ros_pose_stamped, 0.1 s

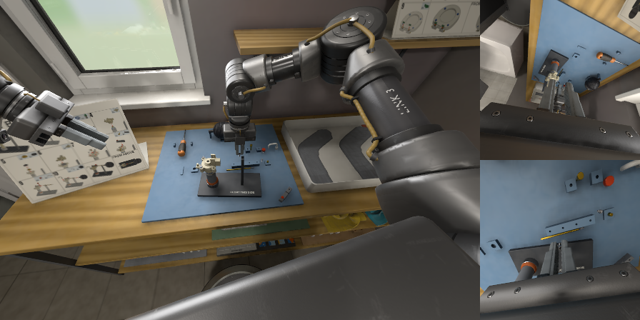R 549 -142 936, 0 0 -100, -21 -98 0, 7. L 505 233 1127, 0 -56 -83, 100 0 0, 18. Base. Head -16 50. Camera 125 -21 1400, 62 -18 -76, -28 -96 0
right_pose: {position: {x: 0.5492, y: -0.1417, z: 0.9359}, orientation: {x: 0.994, y: -0.105, z: 0.000, w: 0.000}}
right_gripper: {position: 0.0074}
left_pose: {position: {x: 0.5050, y: 0.2325, z: 1.1271}, orientation: {x: 0.675, y: 0.676, z: -0.208, w: 0.208}}
left_gripper: {position: 0.0176}
base: {forward: 0.0000, left: 0.0000, turn_left: 0.000}
head: {pan: -0.280, tilt: 0.865}

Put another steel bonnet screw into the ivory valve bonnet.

right_pose: {position: {x: 0.5322, y: -0.1002, z: 0.9668}, orientation: {x: 0.992, y: -0.122, z: -0.004, w: -0.001}}
right_gripper: {position: 0.0000}
left_pose: {position: {x: 0.5048, y: 0.2327, z: 1.1272}, orientation: {x: 0.675, y: 0.676, z: -0.208, w: 0.208}}
